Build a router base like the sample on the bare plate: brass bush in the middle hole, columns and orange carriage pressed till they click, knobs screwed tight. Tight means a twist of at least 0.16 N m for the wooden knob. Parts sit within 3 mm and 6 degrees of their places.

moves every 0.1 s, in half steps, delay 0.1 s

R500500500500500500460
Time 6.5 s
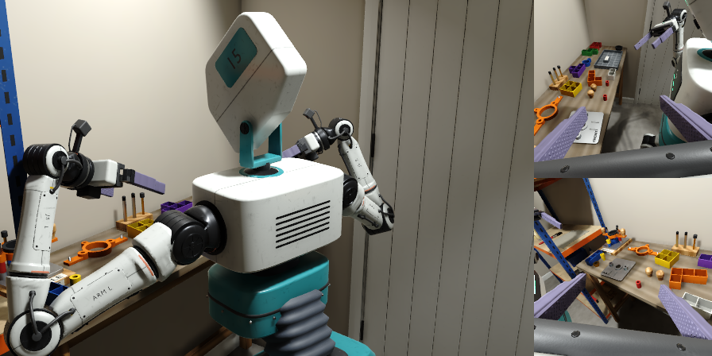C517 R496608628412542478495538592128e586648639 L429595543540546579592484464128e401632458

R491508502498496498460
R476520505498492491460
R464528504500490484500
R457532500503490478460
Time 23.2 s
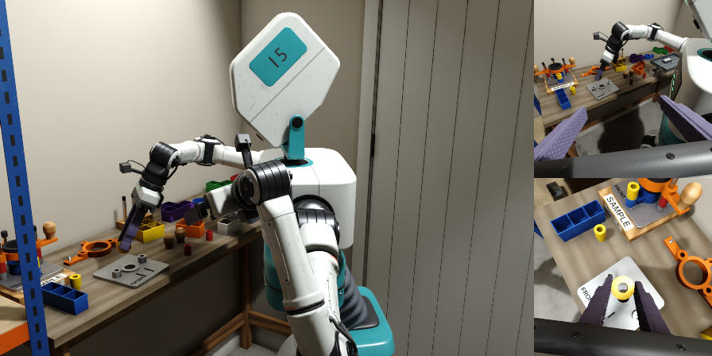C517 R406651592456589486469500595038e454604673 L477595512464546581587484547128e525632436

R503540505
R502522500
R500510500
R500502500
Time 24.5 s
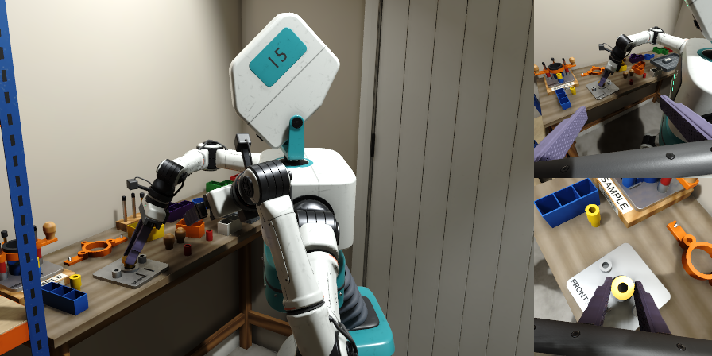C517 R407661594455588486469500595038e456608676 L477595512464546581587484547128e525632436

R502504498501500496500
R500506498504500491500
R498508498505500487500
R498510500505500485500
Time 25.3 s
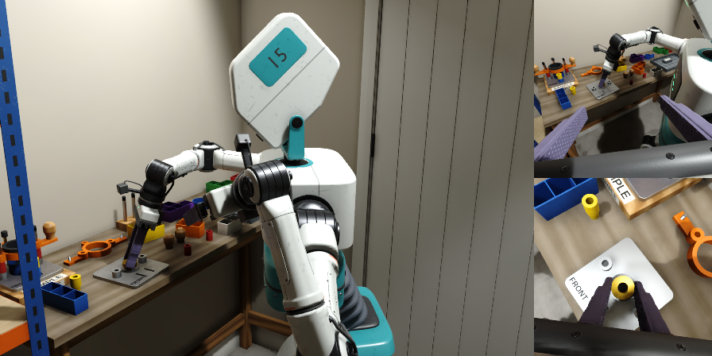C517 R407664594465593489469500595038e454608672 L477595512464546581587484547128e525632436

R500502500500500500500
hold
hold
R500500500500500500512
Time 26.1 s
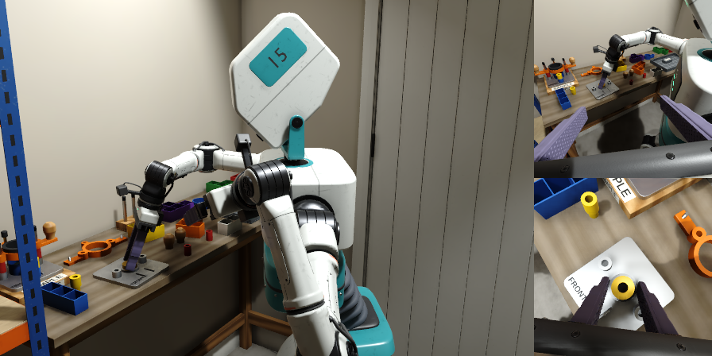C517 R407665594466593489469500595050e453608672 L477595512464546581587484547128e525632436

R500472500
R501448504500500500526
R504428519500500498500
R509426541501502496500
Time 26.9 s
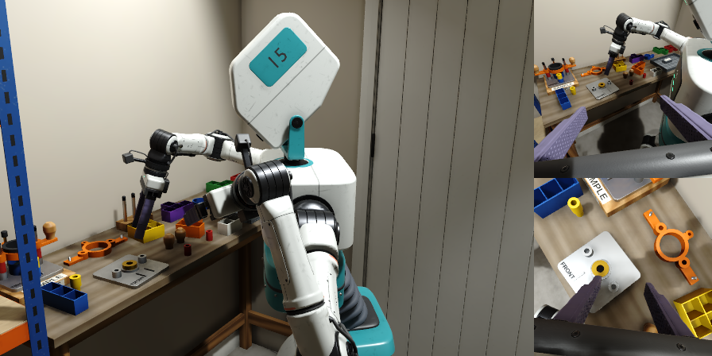C517 R411647612470595490471500596076e461602682 L477595512464546581587484547128e525632436

R529506626504504491500e581504566
R531506626502504490500e585504558
R531506626503504488500e585502550
R529506626503504488500e579508540
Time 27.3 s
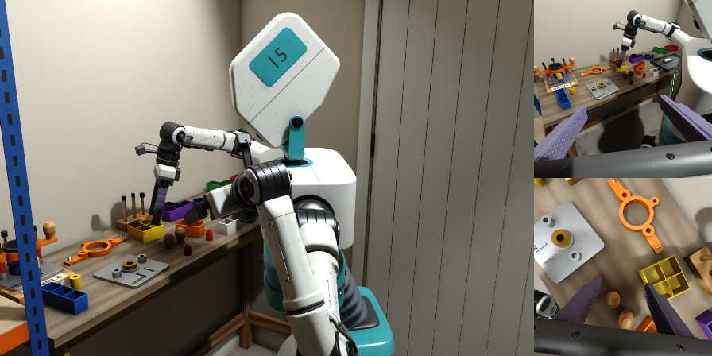C517 R418648640476597493474501596076e479603697 L477595512464546581587484547128e525632436

R529506626504504491500e575508531
R529506626504504491500
R529504626504504491500
R529504624505504489500
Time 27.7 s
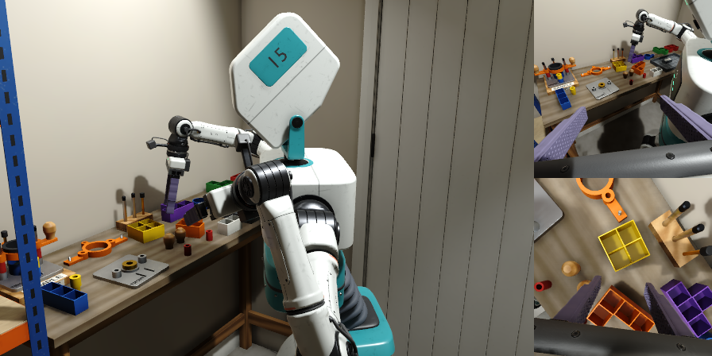C517 R424649667483598495476501597076e497605705 L477595512464546581587484547128e525632436

R529504626504502491500
R529506626504502491500
R531506626504504491500
R529504626504504491500
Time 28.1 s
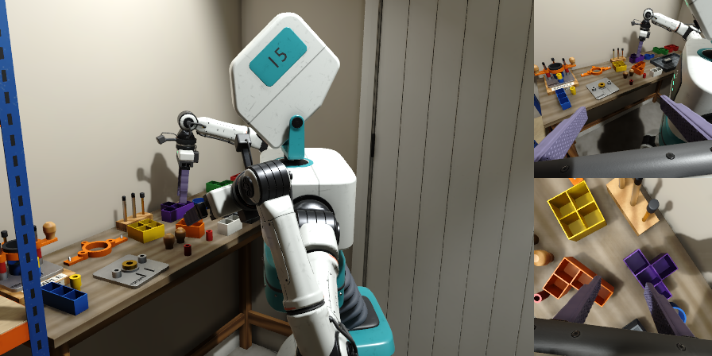C517 R430650695491600497478501598076e507605707 L477595512464546581587484547128e525632436

R529504626504504491500
R528506619504504491500
R524508604504504491500
R518512584504502493500
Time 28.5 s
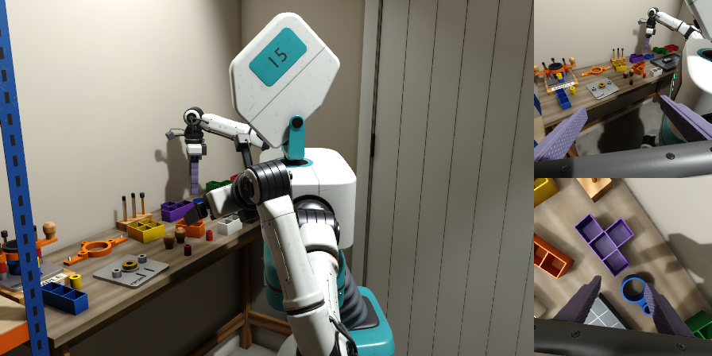C517 R437651722497600498481501598076e509605707 L477595512464546581587484547128e525632436

R511524552
R503530523
R498518508
R498506502
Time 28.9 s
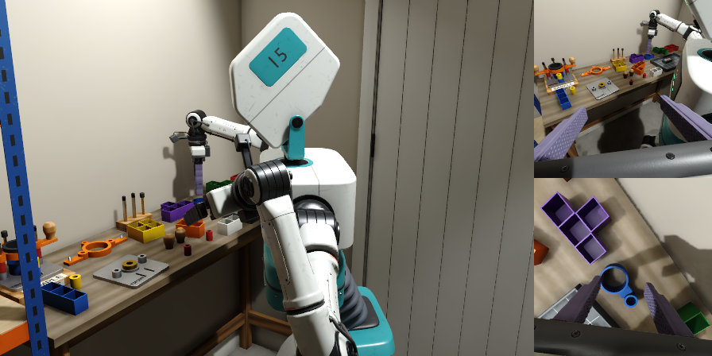C517 R439656731500600499482501598076e508606707 L477595512464546581587484547128e525632436

hold
hold
hold
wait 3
R503510488500502500500
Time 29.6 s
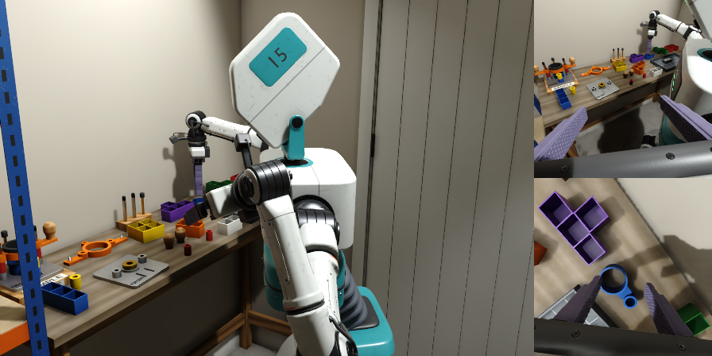C517 R439657731500600500482500598076e508606707 L477595512464546581587484547128e525632436

R506520481
R511528480500502498500
R508532481
R505532489
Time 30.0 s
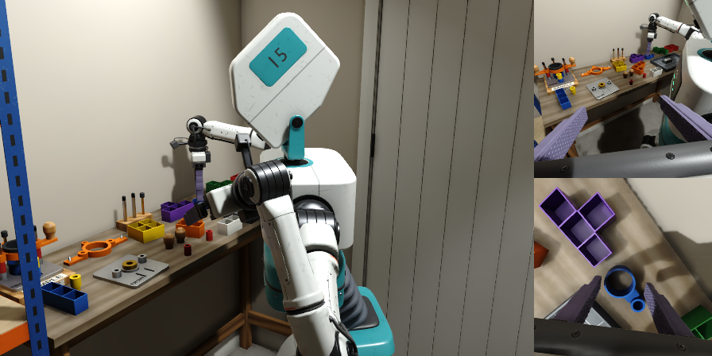C517 R440661728501600500483500599076e511606707 L477595512464546581587484547128e525632436

R501526496
R500516498
hold
hold
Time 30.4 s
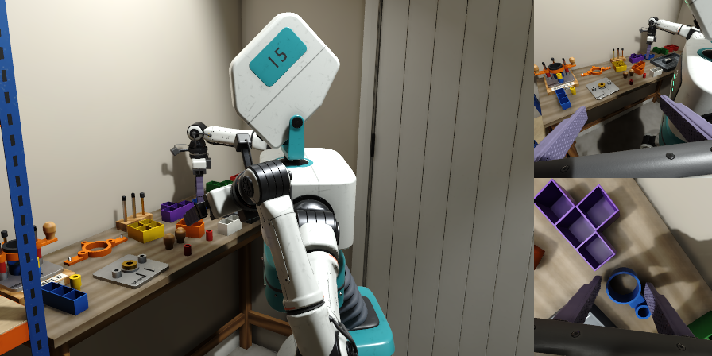C517 R441666727501600500483500599076e513606708 L477595512464546581587484547128e525632436

R500500500500500500460
R500500500500500500460
R500500500500500500460
R500500502500500500460
R500500502500500500490
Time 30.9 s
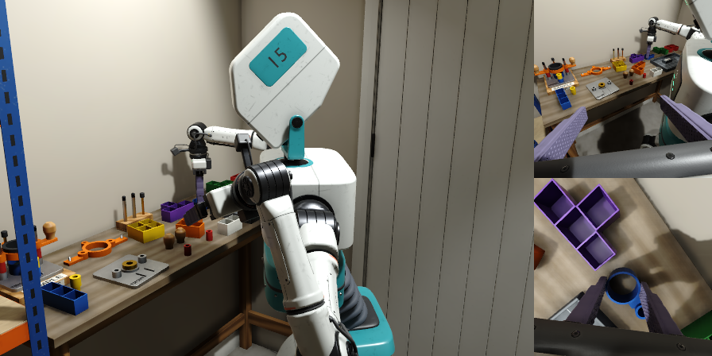C517 R441666727501600500483500599057e513606708 L477595512464546581587484547128e525632436

R498500500500500500490
R498500500500500500490
R500500500
hold
hold
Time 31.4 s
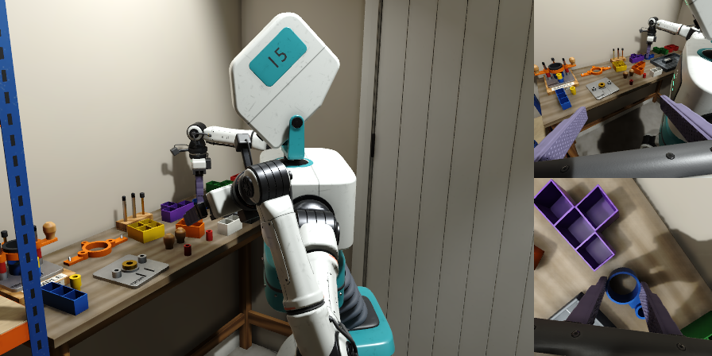C517 R441666727501600500483500599057e512606708 L477595512464546581587484547128e525632436

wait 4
R500478500
R500454498
R499426494500502500500
R497412487500504500500
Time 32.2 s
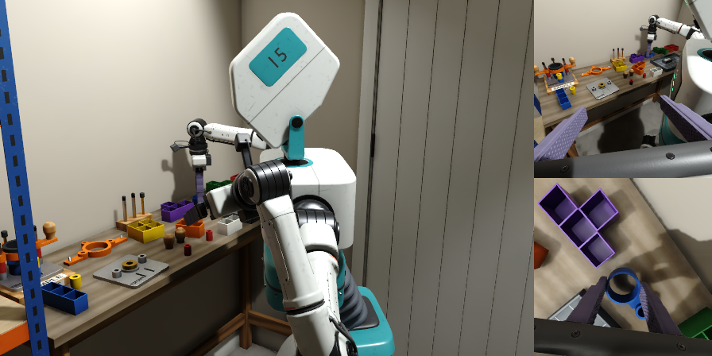C517 R441661727500600500483500599057e512606708 L477595512464546581587484547128e525632436

R491418467500510498500
R485438441500518498500
R477466413500528498500
R471488393501534496500e470494495 Le500498500
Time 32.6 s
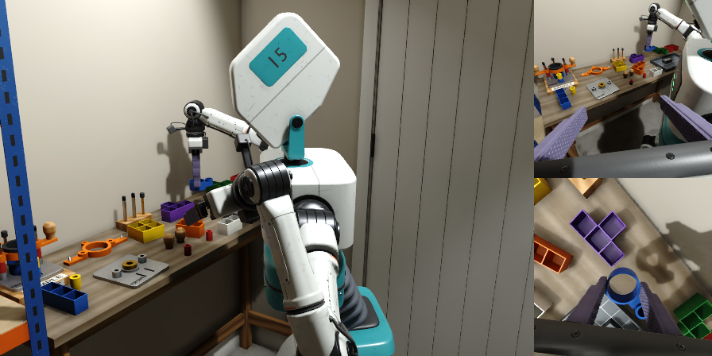C517 R439644719501600500491500600057e507605707 L477595512464546581587484547128e525632436

R471502385499536496500
R469502382498536498500
R469506382498536498500
R469506382498538498500
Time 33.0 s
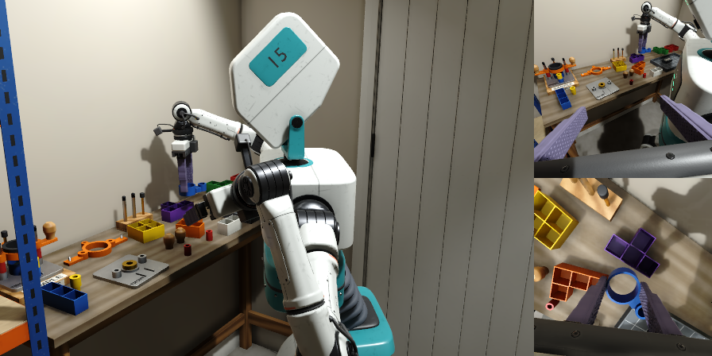C517 R433643695503600501518499598057e499604705 L477595512464546581587484547128e525632436

R469504382498538498500
R469504382498536498500e433490470
R469504382498536498500e432486466
R471502383498538498500e429482459
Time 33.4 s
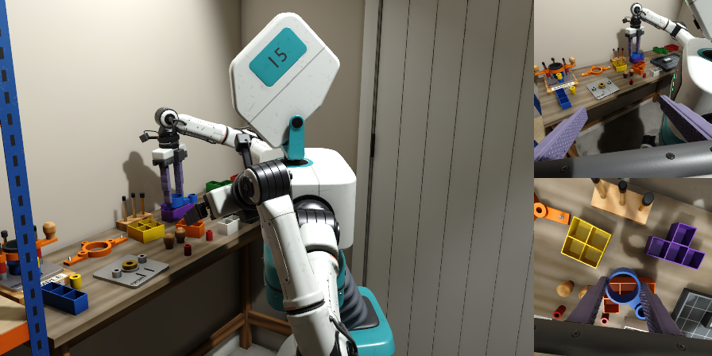C517 R426644669505600500544498590057e485603700 L477595512464546581587484547128e525632436

R471504383498538498500e429480453
R469504382500538498500e432472448
R469504382500538498500e435470442
R469502384498536498500e437478436
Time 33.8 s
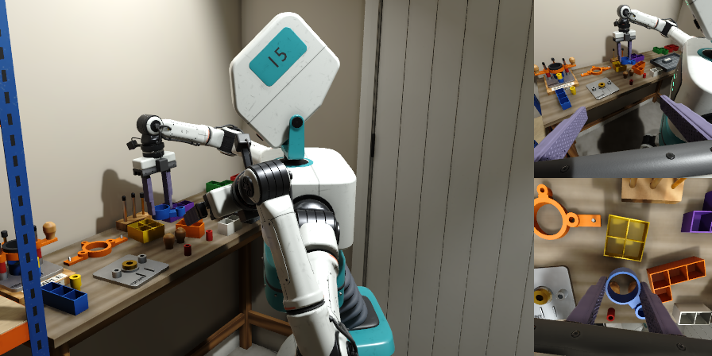C517 R419645643507600499567496574057e470598690 L477595512464546581587484547128e525632436

R469502384498536498500
R469504382500538498500
R469504382500538498500
R472506389500534498500
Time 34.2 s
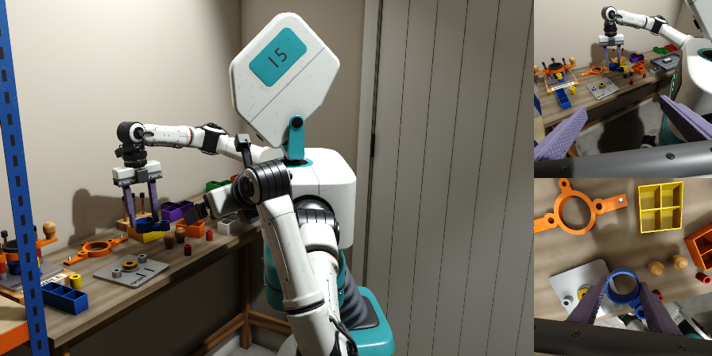C517 R413646617509600497585494553057e456595674 L477595512464546581587484547128e525632436

R476520406498528500500
R481536430498522500500
R488548460500514500500
R496550483500506500500
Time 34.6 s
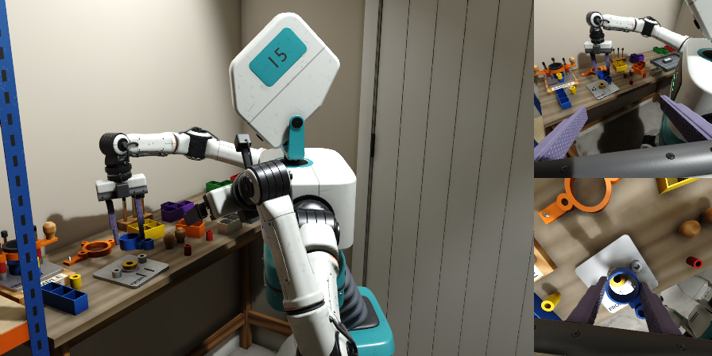C517 R407650597510599495594492533057e447595658 L477595512464546581587484547128e525632436

R499536496
R500522500
R500510500
hold
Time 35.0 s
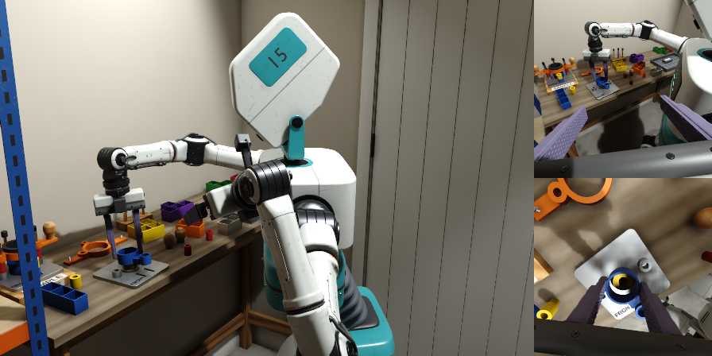C517 R407658594510599495595492530057e446599657 L477595512464546581587484547128e525632436

hold
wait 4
R502498502
hold
R500500500
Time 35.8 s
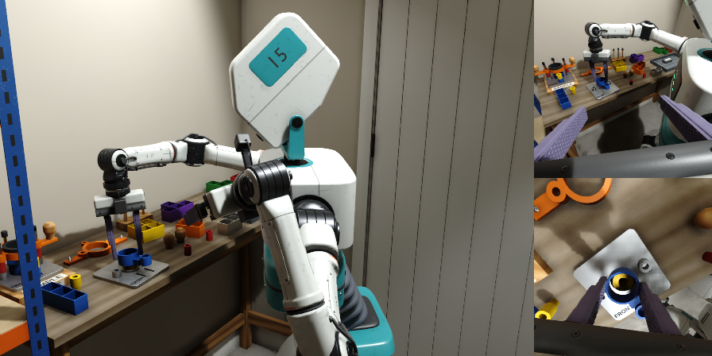C517 R407658595510599495595492530057e446599657 L477595512464546581587484547128e525632436

hold
hold
R500504500500502500500
R500508498
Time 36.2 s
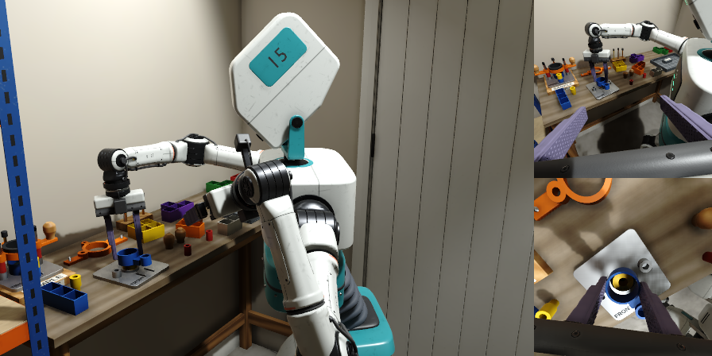C517 R407659594510599495595492530057e446599657 L477595512464546581587484547128e525632436

R500512498500502500500
R500510500500502500500
R500508500
R500508500
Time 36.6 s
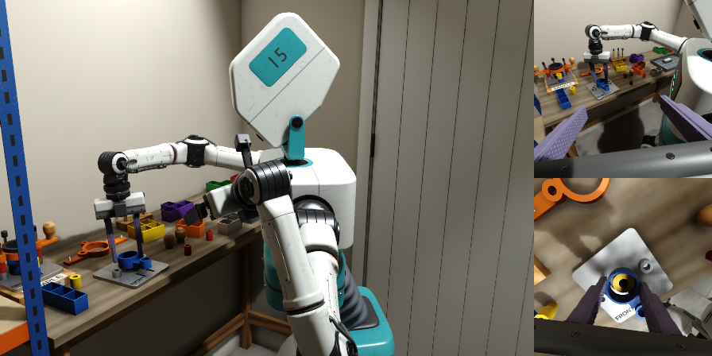C517 R407661594509599495596493529057e446600657 L477595512464546581587484547128e525632436

R500508500
R502504498
R502502498
R502504498502500502500
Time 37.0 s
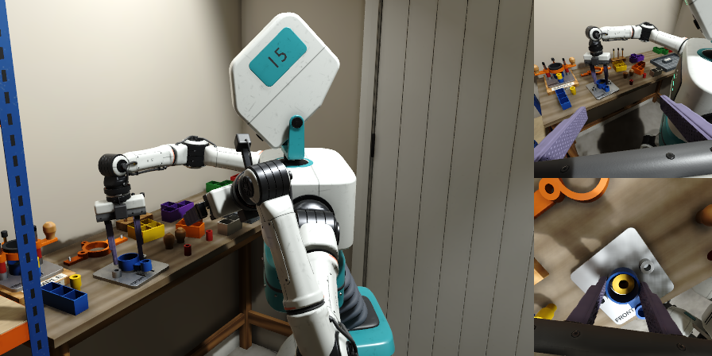C517 R407662594509599495596492529057e446601657 L477595512464546581587484547128e525632436

R502506498501500504500
R502504498502500509500
R500502498504500509500
R500504498504500509500
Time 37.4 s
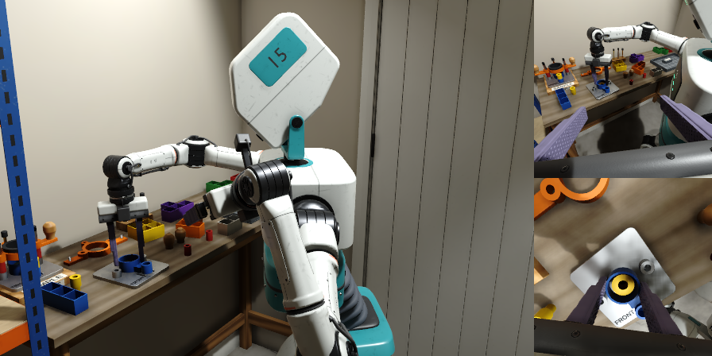C517 R408663594504600497596497528057e447601658 L477595512464546581587484547128e525632436

R500504498503500507500
hold
R500502500500500500500
hold
hold
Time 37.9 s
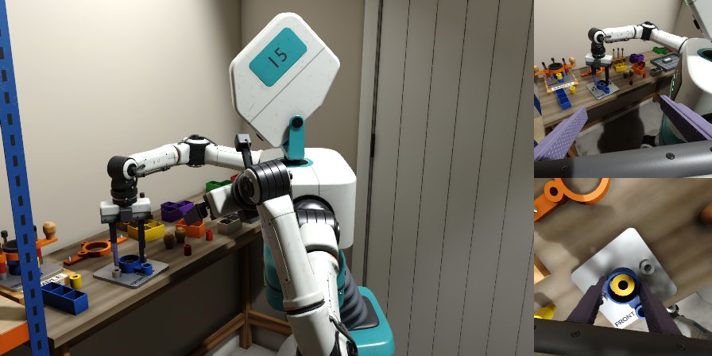C517 R408664594500600499596500528057e447600658 L477595512464546581587484547128e525632436

R500502500500500500510
R500502500500500500509
hold
hold
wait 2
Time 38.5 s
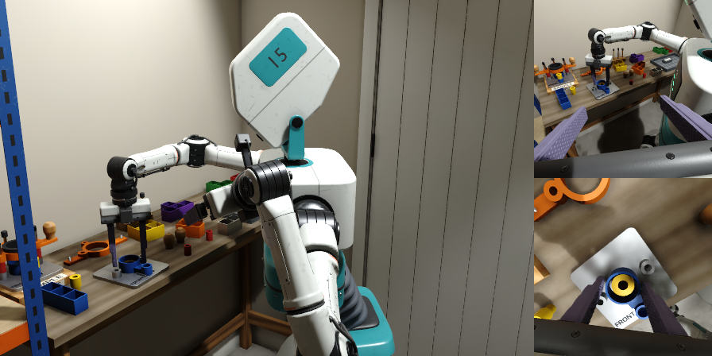C517 R408664594501600499596500528066e447600658 L477595512464546581587484547128e525632436

R498494500
R498474500500498502500
R497454495502492502478
R490442490503478505500
R480444481504462509500
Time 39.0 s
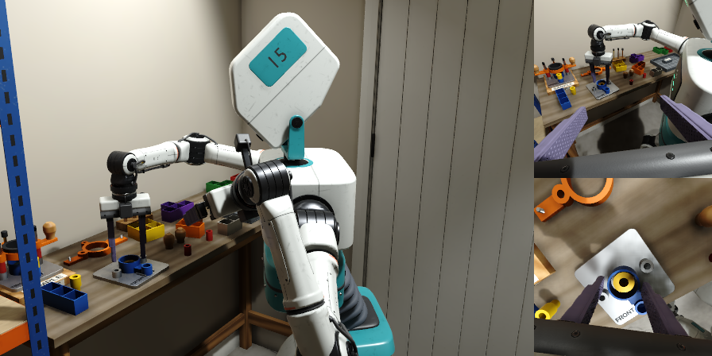C517 R407659594500600500595500531066e447598658 L477595512464546581587484547128e525632436

R469464473505446513500
R463486465504432517500
R458496460506424518500
R456500457506420520500
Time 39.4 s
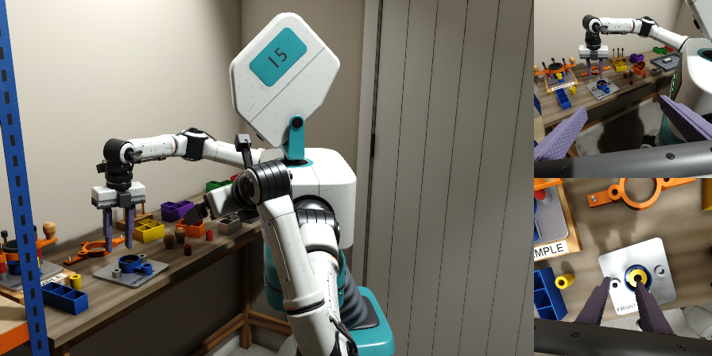C517 R401651588490600501576507565044e445594652 L477595512464546581587484547128e525632436

R459502456506420520500
R459502456506420520500
R459502456506418520500
R459500456506418520500
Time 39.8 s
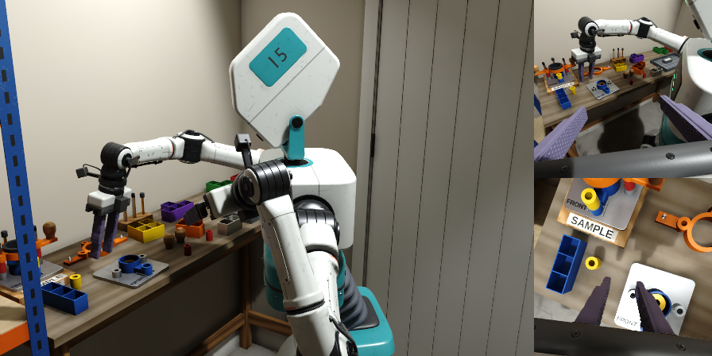C517 R392651578477597496524510597044e444594646 L477595512464546581587484547128e525632436

R461500454506420520500
R463502457506426520500
R469504464505438515500
R480512473504452511500
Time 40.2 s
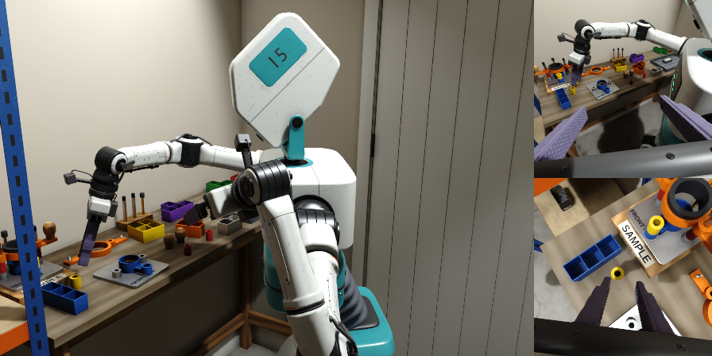C517 R383651568469594484464505593044e443597643 L477595512464546581587484547128e525632436

R487524485503472507500
R494528492501486504500
R498518498
hold
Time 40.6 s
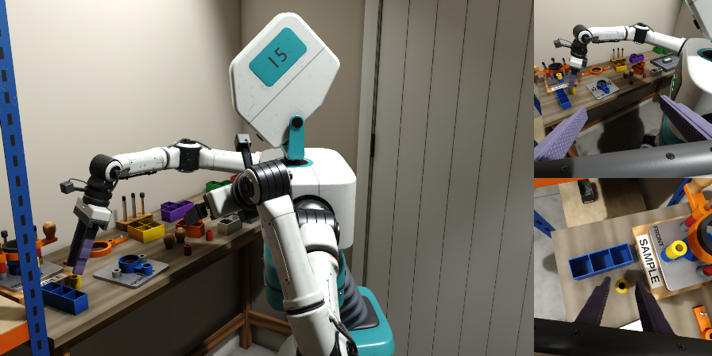C517 R380655564469593478442500582044e442600641 L477595512464546581587484547128e525632436

hold
R500500500
R500504500
R500520500e503502507
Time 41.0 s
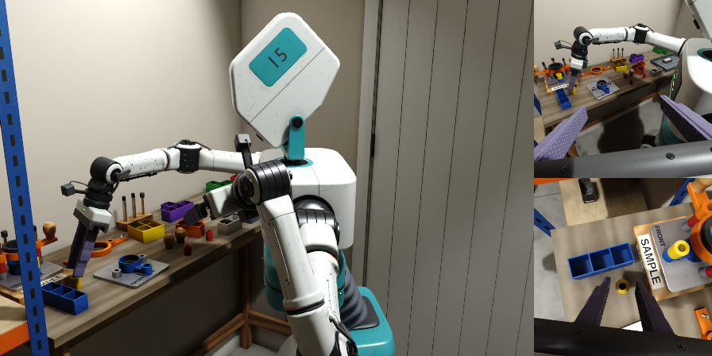C517 R380656564469592478442500582044e442601642 L477595512464546581587484547128e525632436

R500532500
R500534500
R500530500498500500500
hold
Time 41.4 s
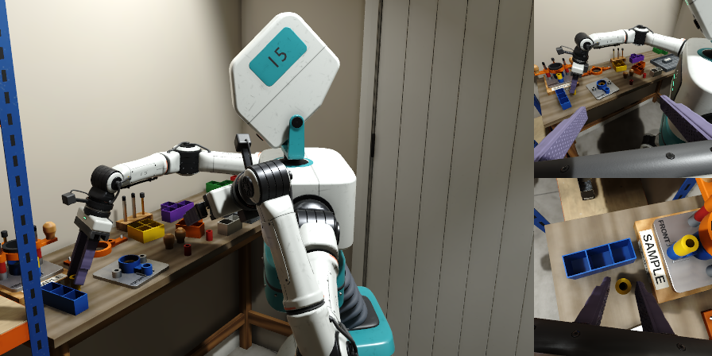C517 R380662564469592478442500582044e442602642 L477595512464546581587484547128e525632436

R500504500
R500500498500500500460
R500500498500500500460
R500500500500500500460
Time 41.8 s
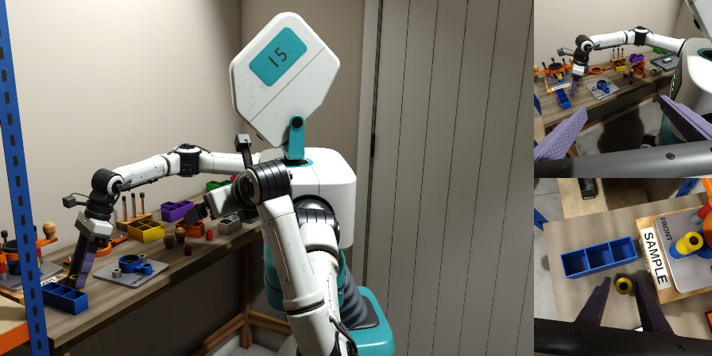C517 R380664564469592477442501582044e442603643 L477595512464546581587484547128e525632436

hold
R500500500500500500467
hold
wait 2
R500478500
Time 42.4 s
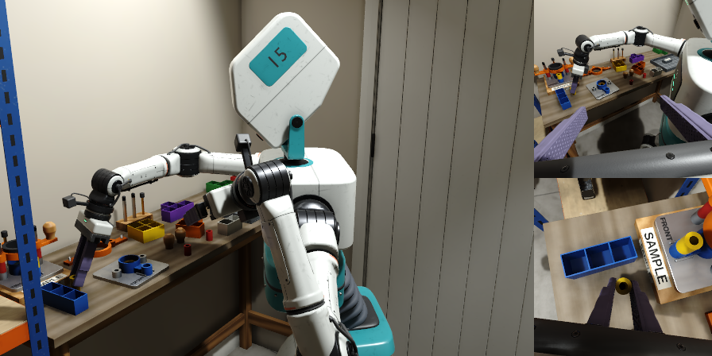C517 R380664564469592477442501582025e442603642 L477595512464546581587484547128e525632436

R502452500
R503424503
R511412507500502500500
R531422517500508500500
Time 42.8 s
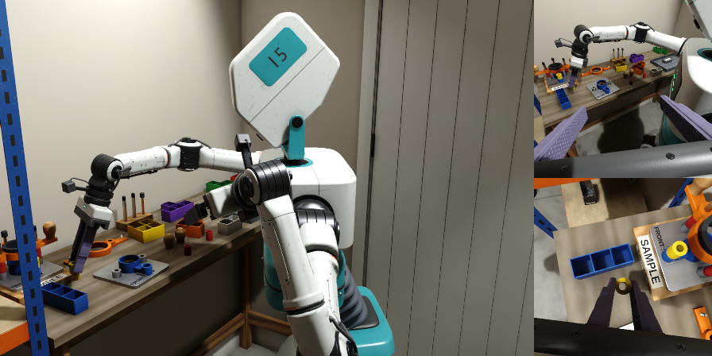C517 R381651565469592477442501582025e443599643 L477595512464546581587484547128e525632436

R555446531502512500500
R578478544500516500500
R596502555500518498500
R606514559500520498500
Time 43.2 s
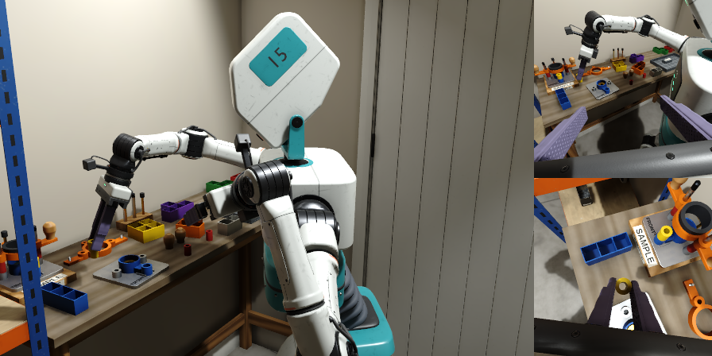C517 R394642572465592480451500587025e446592652 L477595512464546581587484547128e525632436

R606518559500522498500
R595520552501520496500
R577522542501516496500
R549532528e515504526
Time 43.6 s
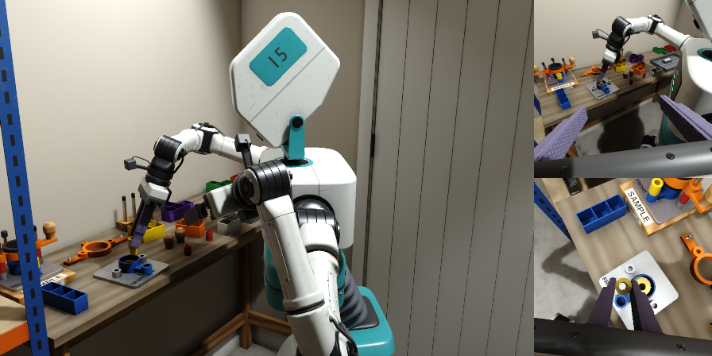C517 R416646584463592486464500593025e452592666 L477595512464546581587484547128e525632436

R526540514500504498500
R509534504
R502524500
hold
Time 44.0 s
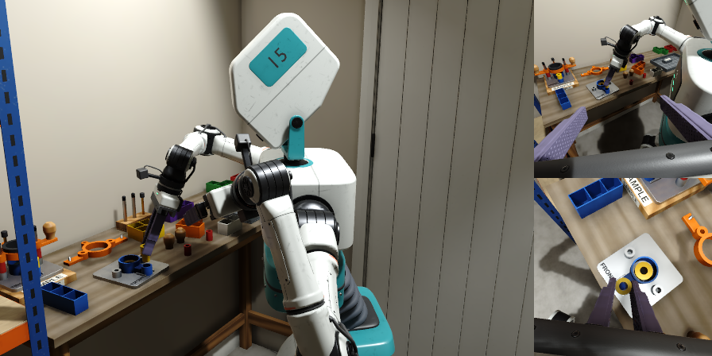C517 R420653587464592487467500595025e454594670 L477595512464546581587484547128e525632436

hold
R500500500
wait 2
R500504500
R500510500
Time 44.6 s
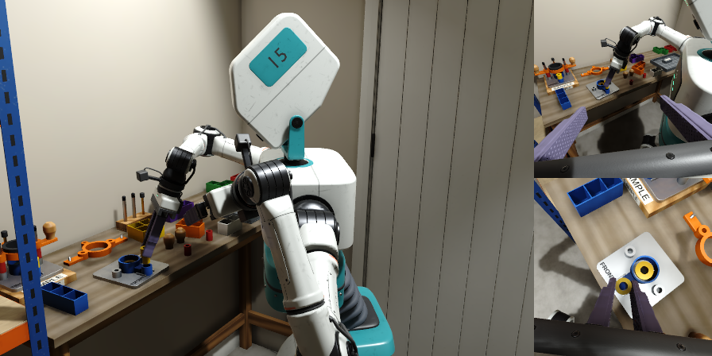C517 R420653587464592487467501594025e454595670 L477595512464546581587484547128e525632436

R500512500
R500512500
R500512500
R500512500
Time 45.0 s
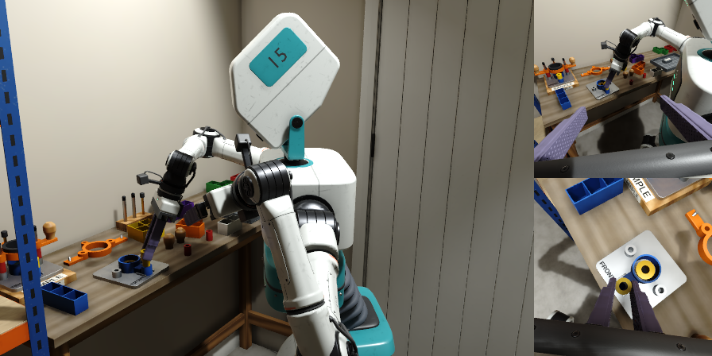C517 R421656587464592487467501594025e453596670 L477595512464546581587484547128e525632436

R500510500
R502510500
R502512500
R500512500
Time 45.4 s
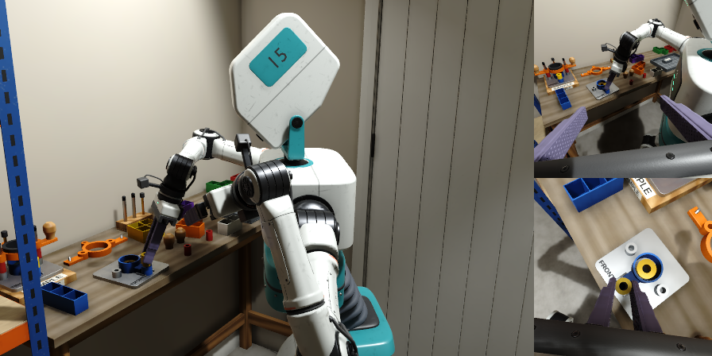C517 R421658587464592487467501594025e453597671 L477595512464546581587484547128e525632436

R500510500
R500506500
hold
hold
R500502500500500500512
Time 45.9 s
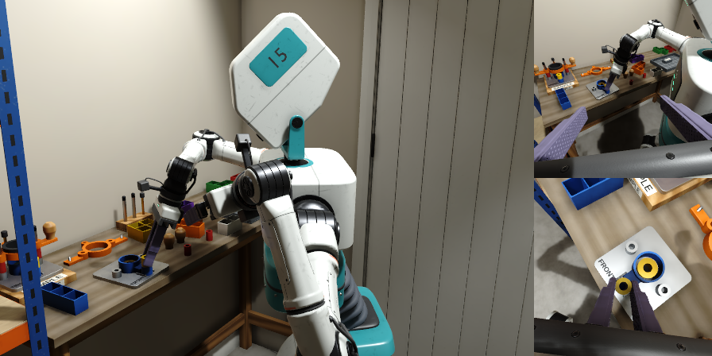C517 R421660587464592487467501594025e453598671 L477595512464546581587484547128e525632436

hold
hold
hold
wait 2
R500486500
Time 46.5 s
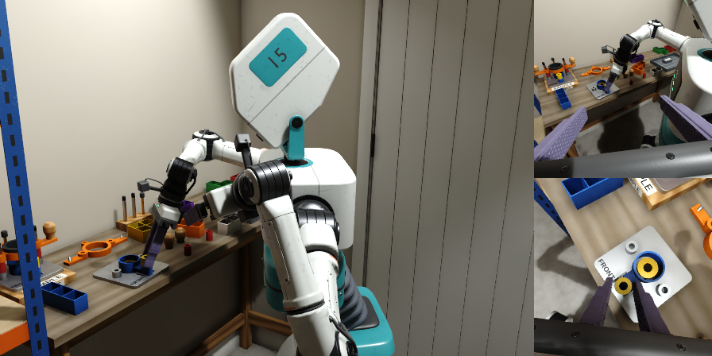C517 R421660587464592487467501594037e453598671 L477595512464546581587484547128e525632436

R500464500
R496440507500504500486
R491420523500508498500
R482422551500516498500
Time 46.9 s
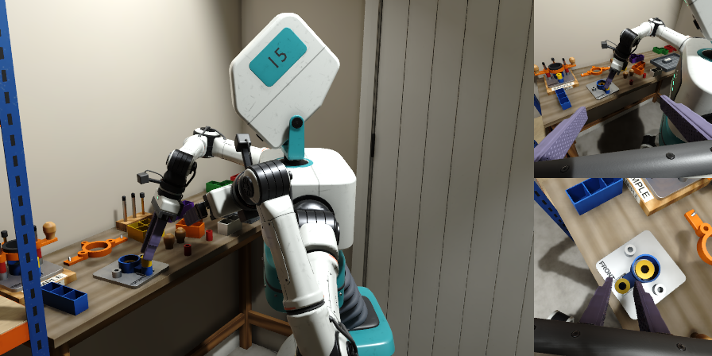C517 R420653588463592487468501595037e454595671 L477595512464546581587484547128e525632436

R473444584500526500500e537476543
R464466607500534500500e543492553
R460482620500540498500e545502553
R460488624500540498500e546506549
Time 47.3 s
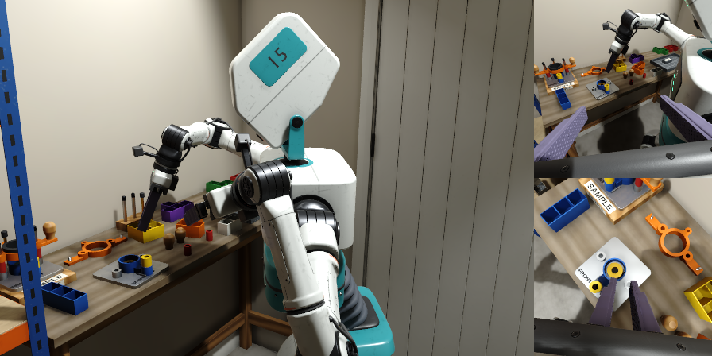C517 R415640604462592494486501599023e461590679 L477595512464546581587484547128e525632436

R460490624500540498500
R461490625500540498500
R461490625500540498500
R461490625502540498500
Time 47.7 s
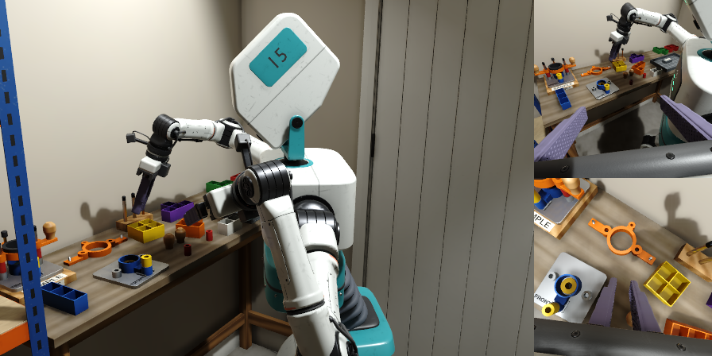C517 R406638631464593504516502599023e471593689 L477595512464546581587484547128e525632436

R460490624502540498500
R460490624502542500500e518498512
R461490625502540500500
R466490613502536500500
